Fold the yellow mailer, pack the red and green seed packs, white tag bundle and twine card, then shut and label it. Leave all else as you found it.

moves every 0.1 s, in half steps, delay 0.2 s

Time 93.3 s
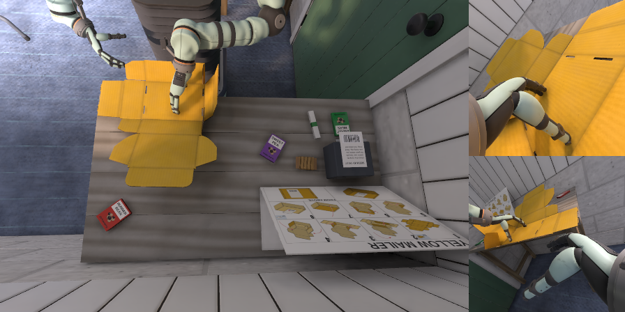C578 R417681379594534504498518402081t513489603i518589604m504589605e378657473 L467682336500600497528503596081t513511603i517411604m503410605e540652391

R520446459e492516460
R516448457e488516455
R526460463e500518458
R541468472i501501500e514518465
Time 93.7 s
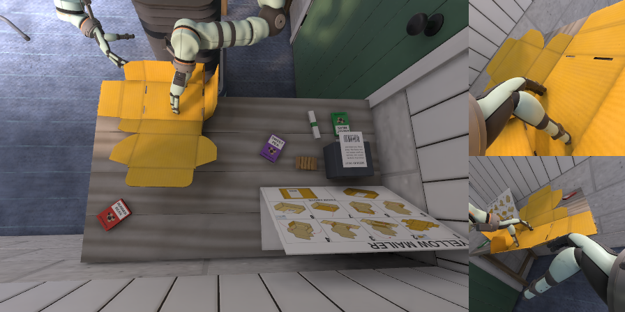C578 R426673372594534504498518402081t513489603i517589604m504589605e379660465 L467682336500600497528503596081t513511603i517411604m504410605e540652391

R551474481e525516475
R554486493
R550498505i502500500e522506499
R547508512e510500507
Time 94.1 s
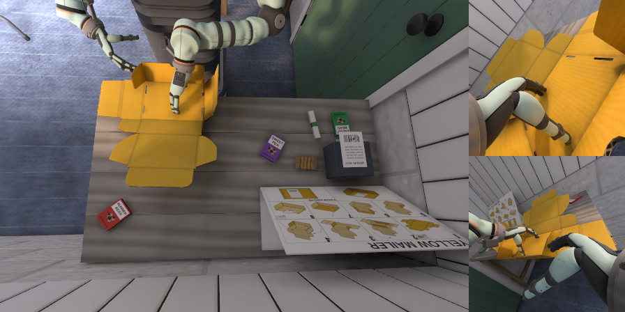C578 R435667367594534504498518402081t513490603i517590604m504589605e383664460 L467682336500600497528503596081t513511603i517411604m503410606e540652391

R541516516e513498513
R533524520i499500501e507496518
R525528521e493494514
R515516511e490494509 Lm500502501
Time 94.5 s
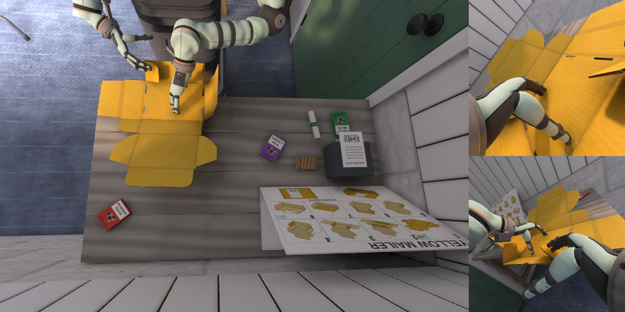C578 R444670370594534504498517402081t513490603i519590604m504590605e386663462 L467682336500600497528503596081t513511603i517411604m504410606e540652391

R502498500e494498498
R493462484504498500500e491506474
R484428469508498500500m499499500e479514447
R476420457510500499500
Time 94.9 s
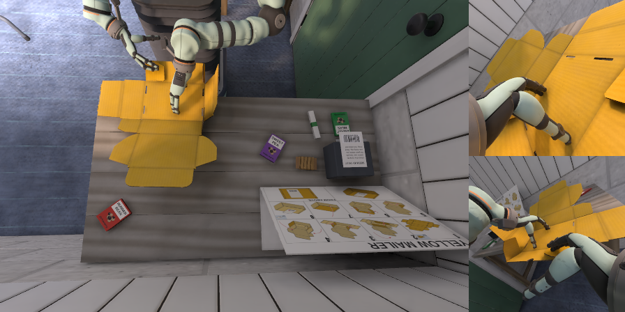C578 R446671372594534504498518402081t513490603i517589604m504590605e384663461 L467682336500600497528503596081t513511603i517411604m503410605e540652391

R465432450512500499500
R451460441510500499500 Lt500498501
R436486433510500499500
R432498432510500499500e451482439
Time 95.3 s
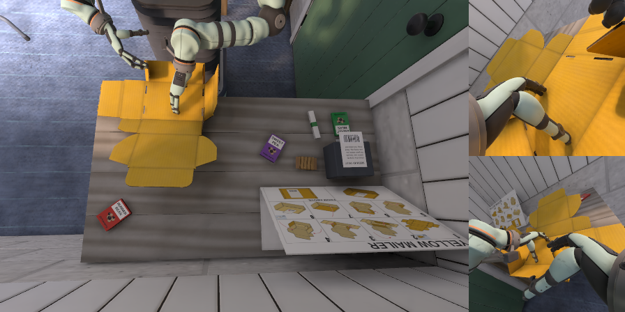C578 R440656362594533507498526403081t513490603i517589604m503589605e374664443 L467682336500600497528503596081t513511603i517411604m504410605e540652391

R432502432508502500500e461482444 Lm500502501
R432504434510502499500e463478446
R434504431510500501500e467476444
R444512427508500502500e481478439
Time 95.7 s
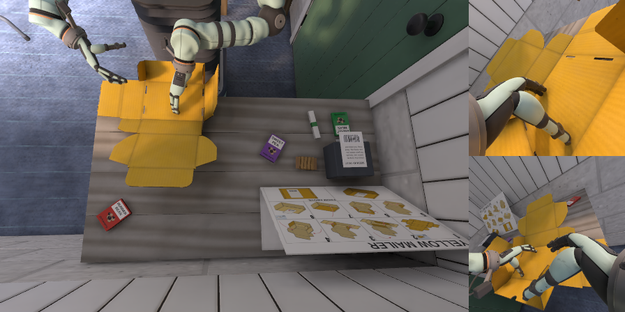C578 R424656346594532510499533406081t513490603i517589604m503589605e363659430 L467682336500600497528503596081t513511603i517411604m503410605e540652391

R456522422510502501500e494484434
R472534417510502501500 Lm501502501
R488544419508502502500
R502554428506502502500 L502510502
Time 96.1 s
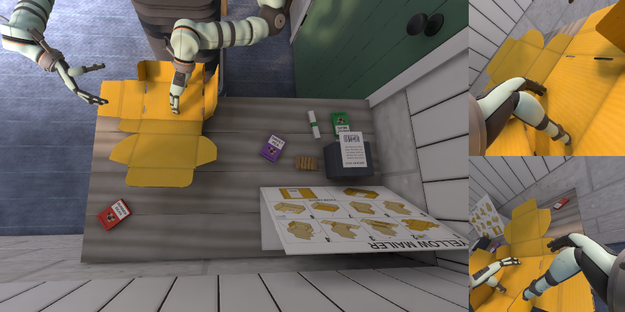C578 R413660330594531513499540409081t513490603i517589604m503589605e361655414 L467682336500600497528503596081t513511603i517411604m503410605e540652391

R517560443
R549546473 Lt501497501
R574526502
R558494527
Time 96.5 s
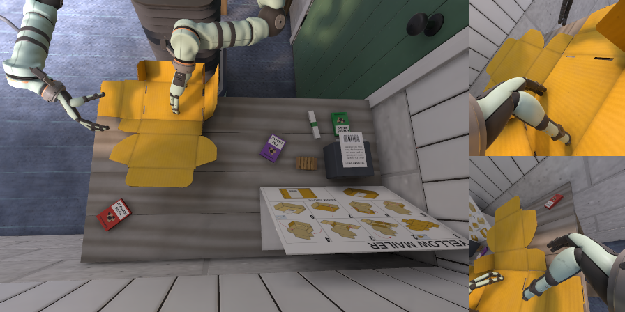C578 R414672315594530514499544410081t513490603i517589604m503589605e369655404 L467682336500600497528503596081t513511603i517411604m504410605e540652391

R528470543e498514532 Lm500502502
R522464543
R532464534i500498501
R543468522
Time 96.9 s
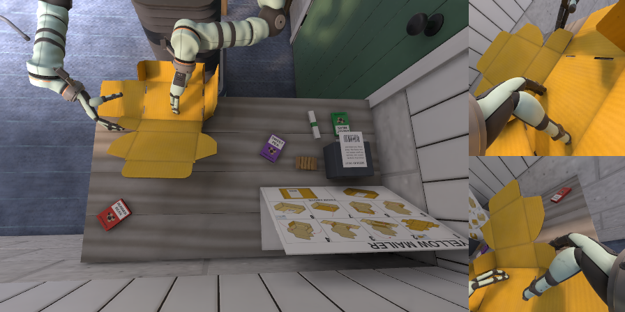C578 R424670321594531512498543410081t513490603i518591603m503589605e370659410 L467682336500600497528502596081t513511603i517411604m504410605e540652391

R551476513i501497501
R554488503
R554498495i502497501 Lm500503502
R548510489i502497501 Lt500497501
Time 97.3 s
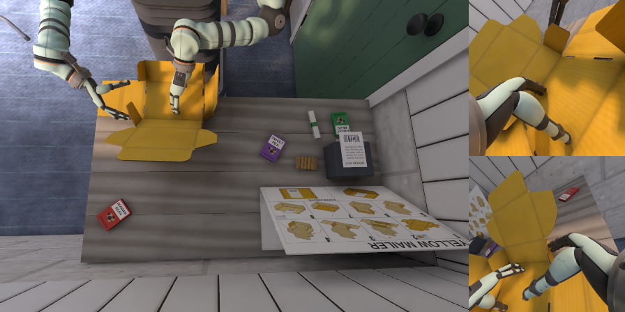C578 R434664326594531512498544410081t513490603i517590604m503589605e372659409 L467682336500600497528503596081t513510603i517411604m503410605e540652391

R541518486i501499501e537508486
R533524484i500501500e537506488
R525528483m501501500
R513518489i499501500
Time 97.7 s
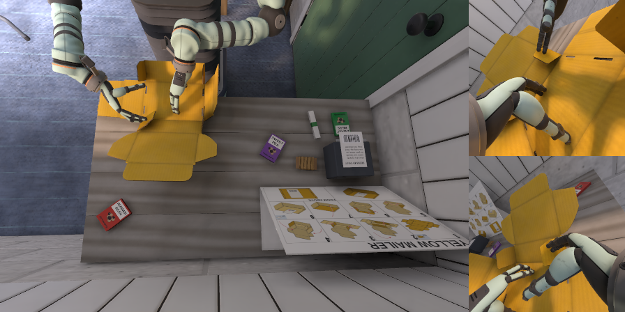C578 R444667323594531513498544410081t513490603i519588605m503589605e380661406 L467682336500600497528503596081t513510603i517411604m503410605e540652391

hold
R500500500m500502500
hold
Lm501504501
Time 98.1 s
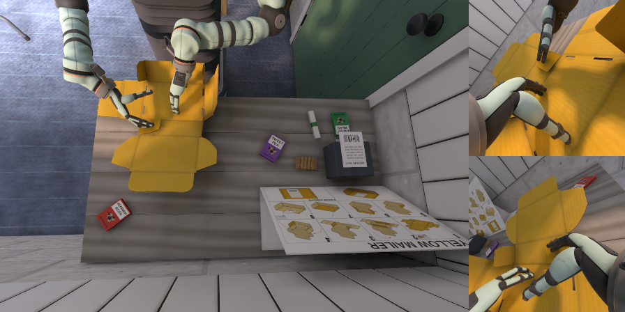C578 R446670321594531513498543410081t513489603i518588605m504589605e382661406 L467682336500600497528503596081t513510603i517411604m503410605e540652391

Rm499502500
Lt501498500
hold
hold
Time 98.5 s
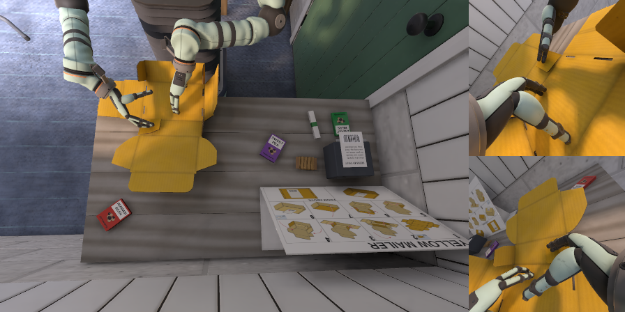C578 R446670321594531513498544410081t513489603i518588605m504589606e382661406 L467682336500600497528503596081t513510603i517411604m504410605e540652391

Rm499502499
hold
Lt500497501m500504502
R500498500t500501500i500498500m499500499
R501468510502502494500t500505501i500495501m500495500
R501428526503506488500m500494500 Lt500496501
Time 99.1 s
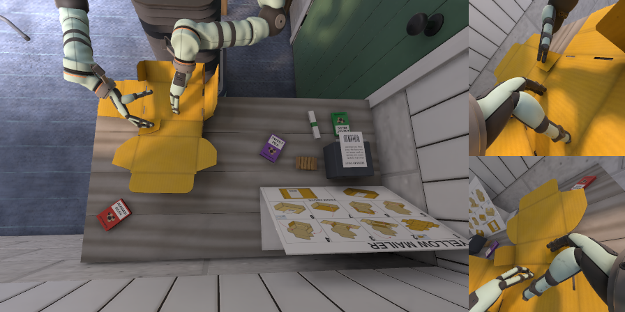C578 R446670321594531513498543410081t513490603i518587605m503590605e382661406 L467682336500600497528503596081t513510603i517411604m504410605e540652391

R483414517505508484500t500507501m500494501
R460420492505508482500i500502499m500495501
R456452456505508482500m500497500e491486474 Lt500496500m500505501
R464492424503508482500i500505499m501500500e516488459
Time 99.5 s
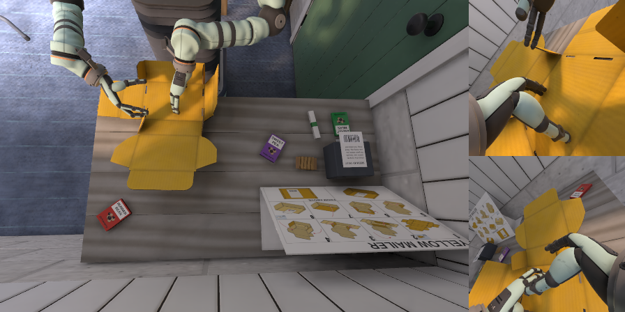C578 R442654323598520508498547412072t513497605i517580607m503583605e376660406 L467682336500600497528503596081t513509603i517411604m504410605e540652391

R490532432503510482500t500511501i500499500m500497500e535500472 Lt500496500
R520562465505510484500t499500500i500504499m500499500e550516499 Lt500496501
R526556499503508490500t500498500i500501499 Lm500505502
R515530519i500501499
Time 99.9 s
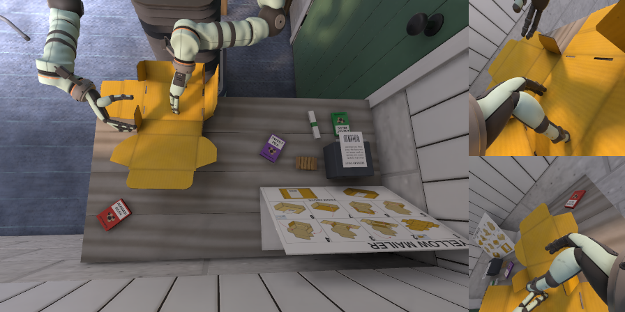C578 R439659310600506503499550413065t513503605i517580607m504580605e383660401 L467682336500600498528502596081t513508603i517411604m503410605e540652391

R506506528
R502490530t500508501i500498501m500497500
R500486532t500499500i500503500m500501500
R502486532t500502500i500499500m500499500
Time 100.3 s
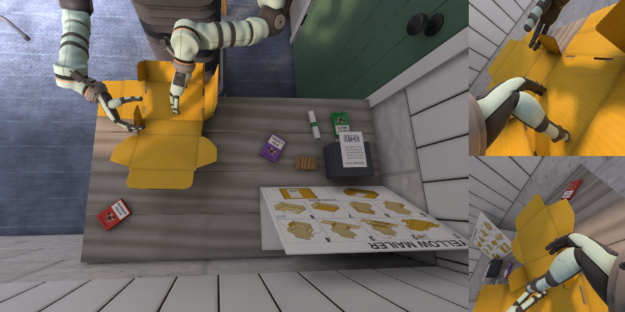C578 R441662315600505500498550413070t513499605i517582606m504580605e384662407 L467682336500600498528502596081t513508603i517411604m503410605e540652391

R502490534t500509501i500492501m500496500 Lm500505502
R502494536t501522500i500485501m499492500
R502498536t501525499i500484501m499491500
R502502536t500489498i500506498m498504500
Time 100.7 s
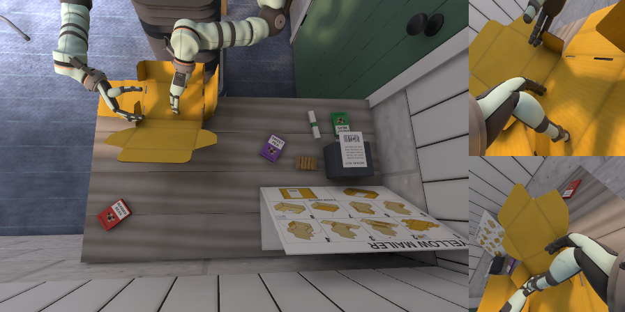C578 R441659323600505500498550413055t513508606i517575607m505577605e382664414 L467682336500600498528502596081t513508603i517411604m503410605e540652391

R502506536m498509500
R502510534t499479499m498511500e504508534
R501516524m497509499 L500482504t501498500
R501518510m497508499 L500440506m500506502
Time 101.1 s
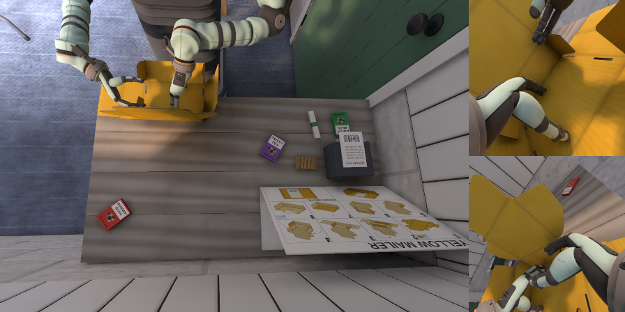C578 R441659331600505500498549413065t513501605i517579606m506578606e381666421 L467682336500600498528502596081t513507603i517411604m503410605e540652391

R500516502i500501500m495509498 L497414518506508500500t500502500m500501500
R498514500m494509498 L494416536508518498500t499504500m500497499
Rm493510498 L489438559508522496500m500496498
Rm492511498 L484466581508524496500t500503500e496504502
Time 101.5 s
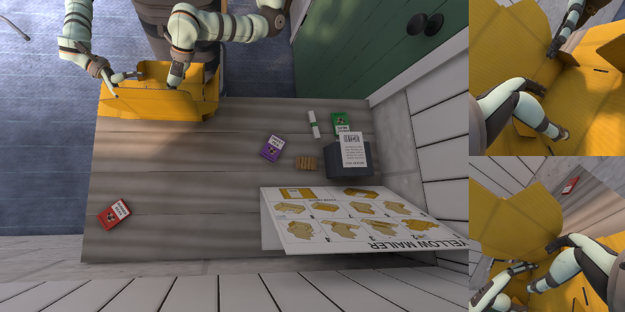C578 R442660332600506500498548412068t512498605i518580606m508577606e382666423 L466665343501600502536498593081t513509604i517411604m503413606e538650388

Rm491511498 L483480593508524496500m500498499
Rm490512498 L483484595508524496500t500501500m500499500
Rm489512498 L483484595508526496500
Rm489512497 L483486595508526496500
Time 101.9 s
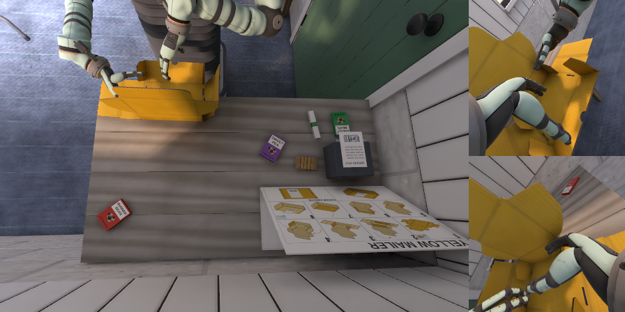C578 R442660332600506500497547412069t512498605i518580606m508578606e382666423 L463661361504600505550493586081t513511603i517411604m503411605e537652390

Rm489513497 L483502585510524495500
Rm488513497 L484526571510524495500
L486556541506518498500
Rm487514496 L491580511
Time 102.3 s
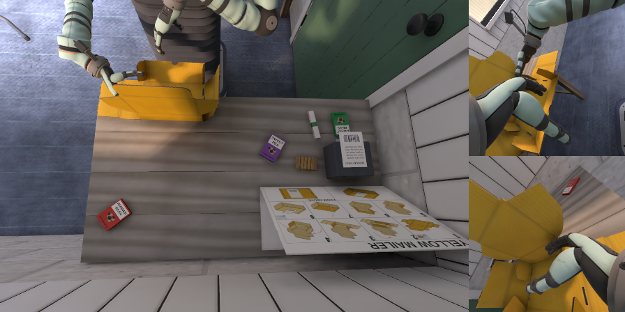C578 R442660332600506500497547412069t512498605i518581605m506578606e382666423 L459663380509599509565487575081t513511603i517411604m503410605e534655393

Rm487514496 L495558486
Rm486514496 L498510466
L498484460
Rm487515496 L498480468
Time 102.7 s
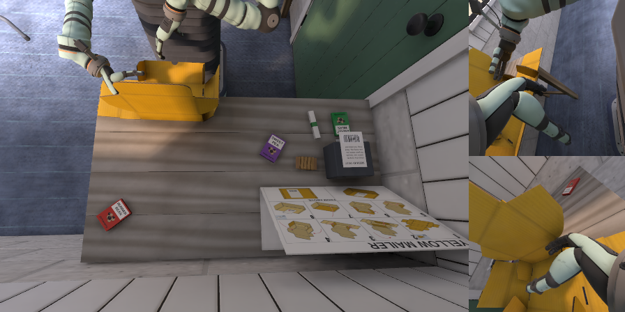C578 R442660333600506500497547412069t512498605i518581605m504578606e382666423 L458673379510599510568486572081t513511603i517411604m503410605e537656397

R498522498498498496500m487515495 L500482468
R498524500484498495500m488516495 L500486466m498495499
R498526500476498495500 L500492464m497493499
R498526500474498493500 L500494464
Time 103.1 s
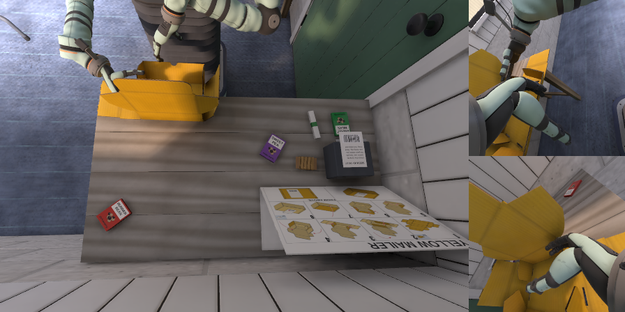C578 R442660334600505500498538408071t513498605i518581605m502582605e383667425 L458669373509599509568487572081t513511603i517411604m505414606e537654392

R498526502474500493500m490510497e507504518 L500496464m498494499
R498524502474500495500m491509497e497502514 L500500466m498494499
R498524502474500495500m492505498e501500510 L501504476
R498522500474500493500m492502499e508502508
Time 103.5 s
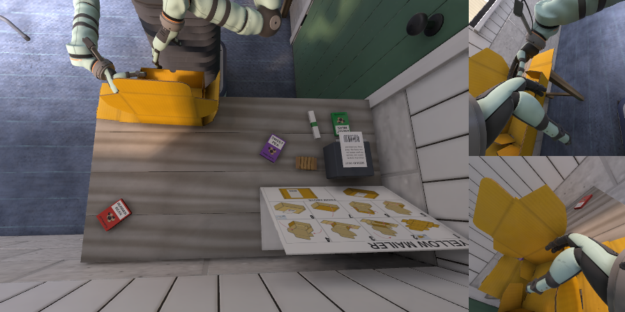C578 R442663335600503500499513401075t512498605i518581605m501589604e386668429 L458667366509599509568488572081t513511603i517411604m504412605e536652389

R498520500472502494500m493500500e514502505 L500508494
R498520500472502496500m494497500e516502501
R498514500482502497500m496501500e512502497 L517494515
Rt497508501i500495501m503496502 L542488538t500499500i500503501m500501500
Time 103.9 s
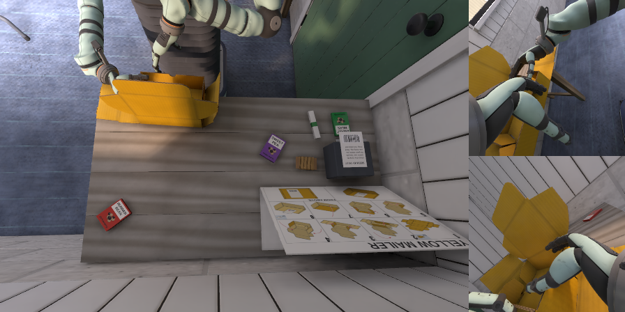C578 R441666335600500498498486401074t518498605i518581605m498588604e389668430 L458668365509599510568487572081t513511603i517411604m502408605e536651389

Rt495517501i500489501m505492502 L562484537498504502500t500495501i500506501m501507500
Rt495523500i500485501m504488502 L575480522494512506500t500494501m501508500
Rt495517499 L581478512491520511500t500496501
Rt495506499i500497500m500493500 L578480506487524515500m500503500
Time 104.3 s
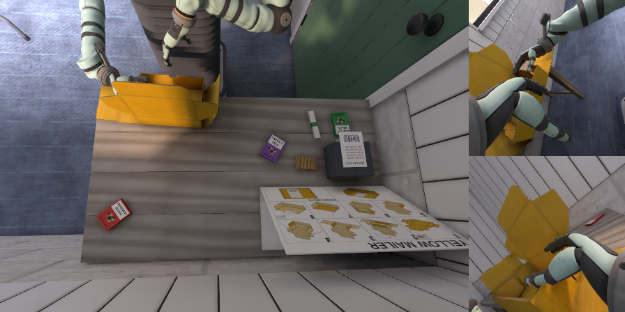C578 R441667335600500498498486401053t519512606i518571606m503583606e389669430 L470665370507600507571490570080t513507604i517416605m503413605e550651395

Rt495494500i500504500 L574484494485526517500e594472577
Rt495488500i500508499m500498499 L571488478485528515500e584464574
Rt495487500i500508499m500501499 L568492466485528515500e572458564
Rt495488500i500507500m500502500 L566494460485526517500e557460557
